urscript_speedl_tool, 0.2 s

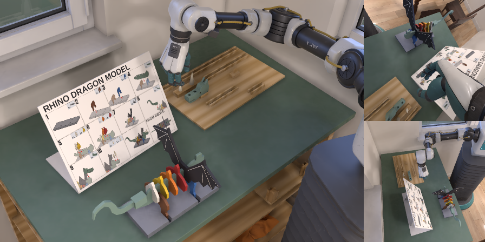R 34 890 1125, 20 90 38, -45 43 -79, 33, tips 15 23 125, 24 71 126, 6 71 125, -10 40 66, -21 39 59. Base. Camera 1152, 2 70 72, 100 -3 0

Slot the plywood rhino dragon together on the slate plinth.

speedl(in_tool([0.006, -0.003, -0.002, 0.00, 0.00, 0.00]), a=5)
rq_move(167)
set_thumb([0.000, 0.000, 0.000])
set_index([0.000, 0.000, 0.000])
set_middle([0.000, 0.000, 0.000])
set_ring([0.000, 0.000, 0.000])
set_little([0.000, 0.000, 0.000])
set_base([-0.079, -0.023, -0.41])
